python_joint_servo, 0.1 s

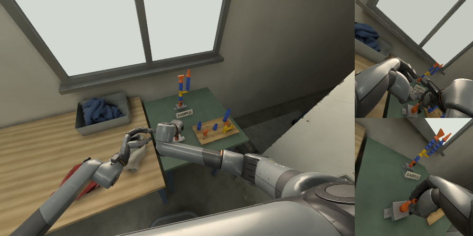R joints 28 21 -62 88 -7 -90 94, 544 -80 886, 3 -12 -99, 86 -50 9, 8, tips 17 35 123, 25 59 125, 6 62 126, -14 43 57. L joints -6 45 -28 108 -163 -3 -78, 486 68 996, 34 -92 -18, -94 -35 0, 33, tips 17 -22 124, 26 -72 125, 6 -72 125, -13 -40 67. Torso joints 794. Base. Head -10 51. Camera 121 -13 1543, 62 -11 -77, -17 -98 0
right.servo_j([0.486, 0.371, -1.081, 1.533, -0.128, -1.568, 1.639])
right.gripper.move(0.008)
right.move_thumb(0.017, 0.035, 0.123)
right.move_index(0.025, 0.059, 0.125)
right.move_middle(0.006, 0.062, 0.126)
right.move_ring(-0.014, 0.043, 0.057)
left.servo_j([-0.108, 0.784, -0.496, 1.882, -2.839, -0.051, -1.362])
left.gripper.move(0.033)
left.move_thumb(0.017, -0.022, 0.124)
left.move_index(0.026, -0.072, 0.125)
left.move_middle(0.006, -0.072, 0.125)
left.move_ring(-0.013, -0.040, 0.067)
torso.move(0.794)
base.move(0.000, 0.000, 0.000)
head.move(-0.175, 0.888)

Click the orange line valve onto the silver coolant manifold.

right.servo_j([0.481, 0.362, -1.089, 1.492, -0.116, -1.545, 1.641])
right.gripper.move(0.000)
right.move_thumb(0.019, 0.052, 0.117)
right.move_index(0.024, 0.050, 0.122)
right.move_middle(0.006, 0.051, 0.121)
right.move_ring(-0.013, 0.043, 0.057)
left.servo_j([-0.099, 0.784, -0.499, 1.878, -2.838, -0.046, -1.359])
left.move_index(0.025, -0.072, 0.125)
torso.move(0.793)
head.move(-0.178, 0.888)
